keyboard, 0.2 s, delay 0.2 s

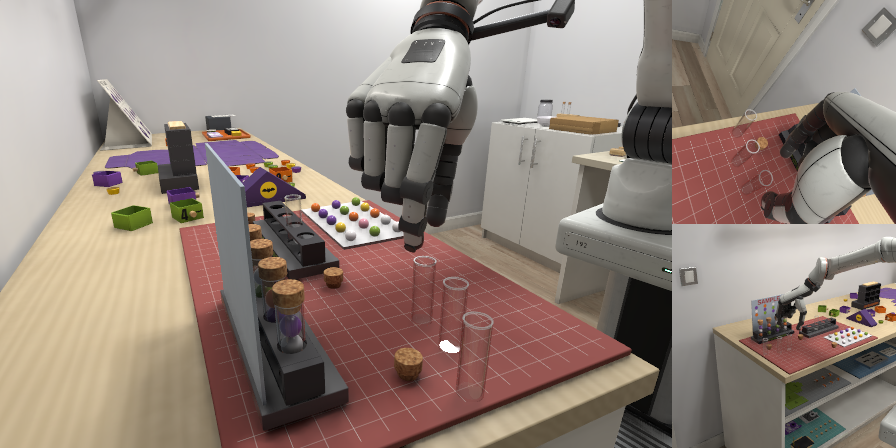R 91 148 409, -1 100 -2, -49 -2 -87, 33, tips 21 29 177, 21 105 178, 9 62 105, -14 57 94, -30 55 84. Camera 277, -1 35 94, 100 2 0

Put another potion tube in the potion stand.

> d1 f1 x1
